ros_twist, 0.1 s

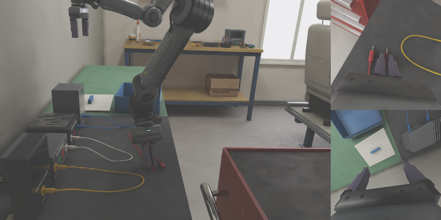R 515 3 375, 0 0 -100, 0 100 0, 94. L 45 474 20, -29 46 -84, 84 54 0, 12. Base. Camera -149 1301 511, 17 -93 -33, -98 -20 4

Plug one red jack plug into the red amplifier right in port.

right_twist: {linear: {x: 0.000, y: 0.000, z: 0.000}, angular: {x: 0.00, y: 0.00, z: 0.00}}
right_gripper: {position: 0.094}
left_twist: {linear: {x: -0.001, y: 0.000, z: 0.015}, angular: {x: 0.01, y: 0.01, z: -0.09}}
left_gripper: {position: 0.000}
cmd_vel: {linear: {x: 0.000, y: 0.000}, angular: {z: 0.00}}
